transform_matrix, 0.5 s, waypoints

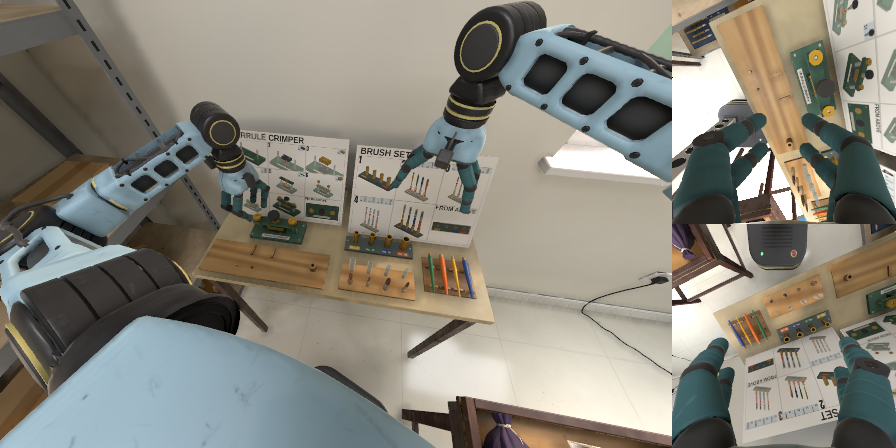R 487 46 369, 0 0 -100, 0 100 0, 112, tips 19 -66 131, 19 66 131, -19 66 131, -19 -66 131. L 347 434 230, 0 0 -100, 100 2 0, 36, tips 19 26 131, 19 -26 131, -19 -26 131, -19 26 131. Base. Camera 119 41 661, 54 32 -78, 51 -86 0
right matrix: -1.000 0.000 -0.002 0.487 0.000 1.000 -0.002 0.046 0.002 -0.002 -1.000 0.369; gripper: 0.112; thumb: 0.019 -0.066 0.131; index: 0.019 0.066 0.131; middle: -0.019 0.066 0.131; ring: -0.019 -0.066 0.131
left matrix: -0.017 1.000 -0.003 0.347 1.000 0.017 -0.001 0.434 -0.001 -0.003 -1.000 0.230; gripper: 0.036; thumb: 0.019 0.026 0.131; index: 0.019 -0.026 0.131; middle: -0.019 -0.026 0.131; ring: -0.019 0.026 0.131
base: 0.000 0.000 0.000

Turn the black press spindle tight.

done
